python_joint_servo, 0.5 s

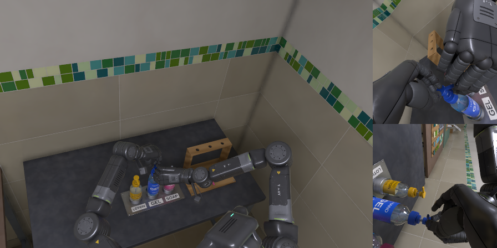R joints 117 29 -128 114 6 -25 45, 520 -4 233, 82 7 -57, -4 100 5, 10, tips 15 29 125, 16 65 126, 6 43 72, -10 41 64, -21 39 59. L joints 78 20 -61 68 96 -68 -38, 569 4 236, 7 -17 -98, -20 96 -18, 1, tips 15 -40 123, 24 -57 125, 6 -55 125, -10 -40 66, -21 -39 59. Torso joints 352. Base. Camera -199 357 1382, 60 -37 -71, -40 -91 13
right.servo_j([2.041, 0.502, -2.242, 1.990, 0.113, -0.433, 0.792])
right.gripper.move(0.010)
right.move_thumb(0.015, 0.029, 0.125)
right.move_index(0.016, 0.065, 0.126)
right.move_middle(0.006, 0.043, 0.072)
right.move_ring(-0.010, 0.041, 0.064)
right.move_little(-0.021, 0.039, 0.059)
left.servo_j([1.362, 0.351, -1.065, 1.190, 1.671, -1.190, -0.665])
left.gripper.move(0.001)
left.move_thumb(0.015, -0.040, 0.123)
left.move_index(0.024, -0.057, 0.125)
left.move_middle(0.006, -0.055, 0.125)
left.move_ring(-0.010, -0.040, 0.066)
left.move_little(-0.021, -0.039, 0.059)
torso.move(0.352)
base.move(0.000, 0.000, 0.000)

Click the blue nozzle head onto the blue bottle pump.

right.servo_j([2.143, 0.512, -2.260, 2.074, 0.180, -0.454, 0.796])
right.gripper.move(0.011)
right.move_index(0.016, 0.066, 0.126)
right.move_middle(0.006, 0.043, 0.074)
right.move_ring(-0.010, 0.041, 0.066)
right.move_little(-0.021, 0.039, 0.060)
left.servo_j([1.404, 0.369, -1.054, 1.188, 1.690, -1.243, -0.656])
left.gripper.move(0.003)
left.move_thumb(0.015, -0.038, 0.125)
left.move_index(0.024, -0.055, 0.126)
left.move_middle(0.006, -0.056, 0.125)
left.move_ring(-0.010, -0.040, 0.067)
left.move_little(-0.021, -0.039, 0.060)
